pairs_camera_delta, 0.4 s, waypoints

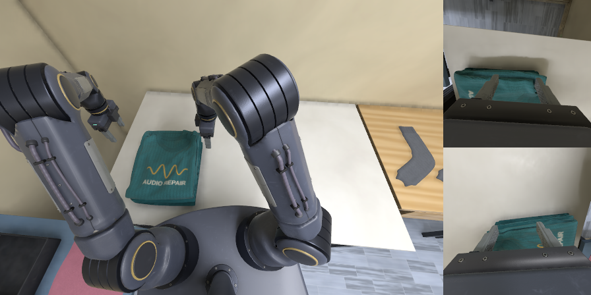R -48 -42 705, -1 55 83, -7 83 -55, 76. L -425 -66 718, 0 55 84, 7 -83 55, 73. Base. Camera 784, 0 -52 -86

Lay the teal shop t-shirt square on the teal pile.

R: position x=+74 y=+16 z=-59 rotation rx=+1.4 ry=+0.6 rz=+0.2 grip=+34 | L: position x=-16 y=+12 z=-56 rotation rx=+1.0 ry=+0.2 rz=+0.2 grip=+37 | base forward=+0 left=+0 turn_left=+0.0
